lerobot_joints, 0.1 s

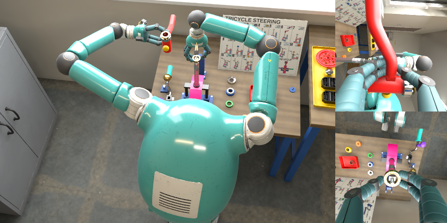R joints 132 29 -69 87 105 -99 -17, 434 88 362, 0 0 -100, -27 96 0, 30, tips 0 -23 145, 12 23 146, -12 23 146. L joints 93 110 -77 110 21 61 -110, 458 231 445, 14 -99 0, 0 0 100, 19, tips 0 18 145, 12 -18 145, -12 -17 145. Torso joints 368. Base. Camera -630 -194 1704, 48 21 -85, 29 -95 -7
{"right_j1.pos": 132.0, "right_j2.pos": 29.0, "right_j3.pos": -69.2, "right_j4.pos": 87.1, "right_j5.pos": 104.8, "right_j6.pos": -98.6, "right_j7.pos": -16.6, "right_grip.pos": 23, "right_thumb_x.pos": 0.0, "right_thumb_y.pos": -23.2, "right_thumb_z.pos": 145.3, "right_index_x.pos": 11.5, "right_index_y.pos": 23.4, "right_index_z.pos": 146.5, "right_middle_x.pos": -11.5, "right_middle_y.pos": 23.5, "right_middle_z.pos": 146.0, "left_j1.pos": 93.1, "left_j2.pos": 109.8, "left_j3.pos": -77.3, "left_j4.pos": 109.8, "left_j5.pos": 21.1, "left_j6.pos": 61.4, "left_j7.pos": -109.5, "left_grip.pos": 15, "left_thumb_x.pos": 0.0, "left_thumb_y.pos": 18.1, "left_thumb_z.pos": 145.0, "left_index_x.pos": 11.5, "left_index_y.pos": -18.2, "left_index_z.pos": 145.2, "left_middle_x.pos": -11.5, "left_middle_y.pos": -17.2, "left_middle_z.pos": 145.3, "t1.pos": 368.4, "forward.pos": 0.0, "left.pos": 0.0, "turn_left.pos": 0.0}

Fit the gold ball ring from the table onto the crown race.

{"right_j1.pos": 130.1, "right_j2.pos": 29.0, "right_j3.pos": -70.1, "right_j4.pos": 88.9, "right_j5.pos": 103.0, "right_j6.pos": -96.9, "right_j7.pos": -15.8, "right_grip.pos": 12, "right_thumb_x.pos": 0.0, "right_thumb_y.pos": -15.1, "right_thumb_z.pos": 143.1, "right_index_x.pos": 11.5, "right_index_y.pos": 16.8, "right_index_z.pos": 145.0, "right_middle_x.pos": -11.5, "right_middle_y.pos": 17.9, "right_middle_z.pos": 144.6, "left_j1.pos": 93.1, "left_j2.pos": 109.8, "left_j3.pos": -77.3, "left_j4.pos": 109.8, "left_j5.pos": 21.1, "left_j6.pos": 61.4, "left_j7.pos": -109.5, "left_grip.pos": 3, "left_thumb_x.pos": 0.0, "left_thumb_y.pos": -6.6, "left_thumb_z.pos": 133.9, "left_index_x.pos": 11.5, "left_index_y.pos": 5.1, "left_index_z.pos": 135.0, "left_middle_x.pos": -11.5, "left_middle_y.pos": 3.0, "left_middle_z.pos": 137.2, "t1.pos": 368.5, "forward.pos": -0.1, "left.pos": 0.0, "turn_left.pos": 0.0}
